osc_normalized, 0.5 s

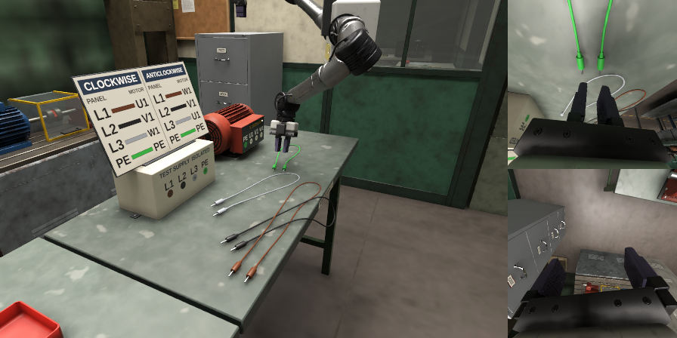R 541 -304 1428, 0 0 -100, 0 100 0, 94. L 272 475 947, 8 27 -96, -96 29 0, 20. Camera 238 1609 1374, 11 -90 -41, -99 -12 0

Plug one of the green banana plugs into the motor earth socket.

[0.000, 0.000, 0.000, 0.000, 0.000, 0.000, -1.00, 0.118, -0.320, -0.037, 0.169, -0.032, 0.302, 0.37]
